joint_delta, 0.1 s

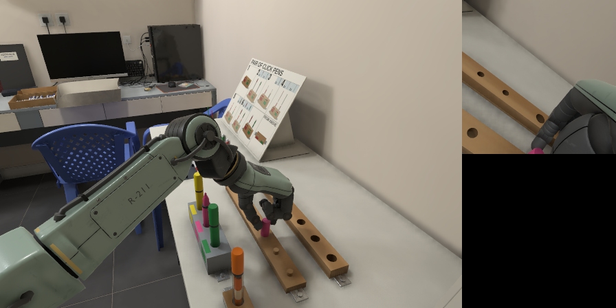R joints -55 13 94 -22 -71 33, 466 452 54, 7 3 -100, 92 39 8, 3, tips 19 41 149, 21 73 150, 8 52 87, -13 49 77. Torso joints 685. Camera 435 -18 450, -7 89 -45, 100 7 -2

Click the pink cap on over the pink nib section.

R497503524501474492497t501511497i501491497m500500496r500500498
